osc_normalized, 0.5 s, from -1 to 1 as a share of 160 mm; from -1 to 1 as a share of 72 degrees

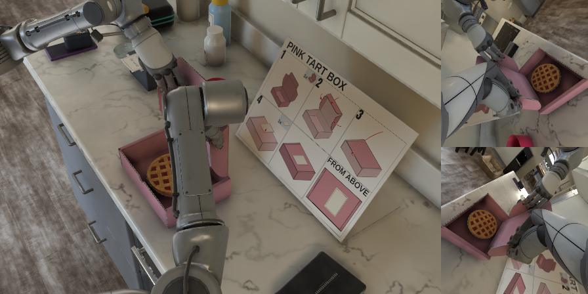R 719 -112 204, 30 -2 -95, 9 100 0, 0, tips 15 31 134, 23 46 133, 7 49 135, -11 78 131. L 734 87 202, 29 -3 -96, 9 100 0, 0, tips 15 -30 133, 24 -46 133, 6 -48 134, -11 -75 131. Base. Camera 237 -742 976, 44 55 -71, 78 -62 0

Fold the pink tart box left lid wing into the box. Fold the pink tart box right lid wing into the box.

[-0.103, 0.032, -0.035, -0.007, -0.088, 0.002, 1.00, 0.007, 0.005, 0.001, 0.000, 0.000, 0.000, 0.000, 0.000, 0.000, 0.000, -0.006, 0.000, -0.103, -0.019, -0.034, -0.006, -0.099, 0.006, 1.00, 0.007, -0.009, 0.000, 0.000, 0.000, 0.000, 0.000, 0.000, 0.000, 0.000, 0.010, 0.000, 0.000, 0.000, 0.000]
